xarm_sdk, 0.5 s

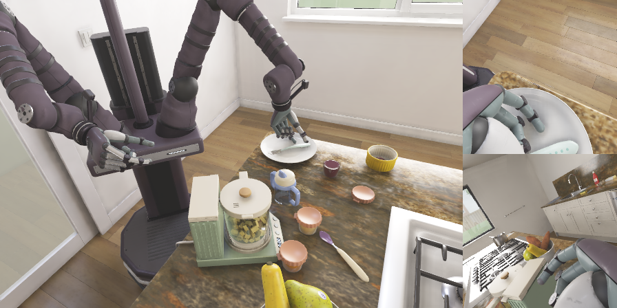R 531 38 224, 14 90 -41, 99 -11 9, 47, tips 15 -2 140, 15 85 141, 7 35 80, -9 32 70, -22 32 63. L 380 540 38, 49 33 -81, 84 9 54, 45, tips 16 3 139, 18 -80 140, 7 -35 79, -9 -33 70, -22 -31 62. Camera 1159 102 627, -79 19 -59, 28 96 -7
right.set_servo_cartesian([531.3, 38.5, 223.9, 167.6, -65.0, 94.7])
right.set_gripper_position(349)
right.move_thumb(15.2, -1.8, 139.7)
right.move_index(15.0, 85.4, 140.6)
right.move_middle(6.6, 34.7, 79.5)
right.move_ring(-9.0, 31.9, 70.3)
right.move_little(-22.4, 31.8, 62.6)
left.set_servo_cartesian([379.9, 540.1, 38.3, 146.1, -13.7, 104.8])
left.set_gripper_position(338)
left.move_thumb(15.6, 2.8, 139.2)
left.move_index(17.7, -80.3, 140.0)
left.move_middle(6.6, -35.0, 79.3)
left.move_ring(-8.6, -32.5, 70.0)
left.move_little(-22.3, -31.4, 62.4)

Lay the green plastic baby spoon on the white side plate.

right.set_servo_cartesian([531.2, 39.7, 224.5, 167.6, -64.9, 94.7])
right.set_gripper_position(351)
right.move_thumb(15.2, -1.7, 139.8)
right.move_index(15.1, 85.7, 140.7)
right.move_middle(6.6, 34.7, 79.6)
right.move_ring(-9.1, 32.3, 70.6)
right.move_little(-22.3, 32.1, 62.5)
left.set_servo_cartesian([371.4, 539.1, 64.4, 145.8, -13.9, 104.4])
left.set_gripper_position(443)
left.move_thumb(15.5, 3.2, 139.1)
left.move_index(15.6, -102.9, 139.0)
left.move_middle(6.9, -35.3, 79.2)
left.move_ring(-8.5, -32.5, 70.2)
left.move_little(-22.3, -31.3, 62.5)
